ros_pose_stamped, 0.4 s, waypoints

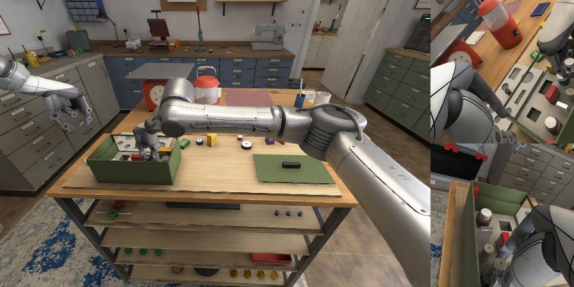R 559 232 936, -15 9 -98, 50 87 0, 4, tips 16 37 134, 17 66 135, 7 48 68, -11 47 60. L 561 407 1045, 0 0 -100, -88 47 0, 10, tips 15 -32 134, 16 -70 136, 7 -47 80, -11 -44 71. Base. Head 3 36. Camera 143 7 1302, 81 4 -59, 5 -100 0
right_pose: {position: {x: 0.5586, y: 0.2323, z: 0.9359}, orientation: {x: -0.256, y: -0.963, z: -0.024, w: 0.087}}
right_gripper: {position: 0.0042}
right_thumb: {thumb_x: 0.0163, thumb_y: 0.0369, thumb_z: 0.1342}
right_index: {index_x: 0.0172, index_y: 0.0662, index_z: 0.1350}
right_middle: {middle_x: 0.0070, middle_y: 0.0485, middle_z: 0.0677}
right_ring: {ring_x: -0.0109, ring_y: 0.0469, ring_z: 0.0603}
left_pose: {position: {x: 0.5607, y: 0.4066, z: 1.0450}, orientation: {x: -0.512, y: 0.859, z: -0.001, w: 0.001}}
left_gripper: {position: 0.0102}
left_thumb: {thumb_x: 0.0154, thumb_y: -0.0317, thumb_z: 0.1342}
left_index: {index_x: 0.0163, index_y: -0.0695, index_z: 0.1358}
left_middle: {middle_x: 0.0067, middle_y: -0.0466, middle_z: 0.0801}
left_ring: {ring_x: -0.0107, ring_y: -0.0436, ring_z: 0.0712}
base: {forward: 0.0000, left: 0.0000, turn_left: 0.000}
head: {pan: 0.046, tilt: 0.629}

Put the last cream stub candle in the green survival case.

right_pose: {position: {x: 0.5575, y: 0.2316, z: 0.9314}, orientation: {x: -0.256, y: -0.963, z: -0.024, w: 0.087}}
right_gripper: {position: 0.0000}
right_thumb: {thumb_x: 0.0181, thumb_y: 0.0528, thumb_z: 0.1286}
right_index: {index_x: 0.0188, index_y: 0.0511, index_z: 0.1300}
right_middle: {middle_x: 0.0069, middle_y: 0.0482, middle_z: 0.0683}
right_ring: {ring_x: -0.0109, ring_y: 0.0470, ring_z: 0.0604}
left_pose: {position: {x: 0.5604, y: 0.4065, z: 1.0447}, orientation: {x: -0.514, y: 0.858, z: 0.000, w: 0.001}}
left_gripper: {position: 0.0095}
left_thumb: {thumb_x: 0.0155, thumb_y: -0.0310, thumb_z: 0.1341}
left_index: {index_x: 0.0161, index_y: -0.0692, index_z: 0.1358}
left_middle: {middle_x: 0.0066, middle_y: -0.0467, middle_z: 0.0803}
left_ring: {ring_x: -0.0106, ring_y: -0.0433, ring_z: 0.0708}
base: {forward: 0.0001, left: -0.0003, turn_left: 0.000}
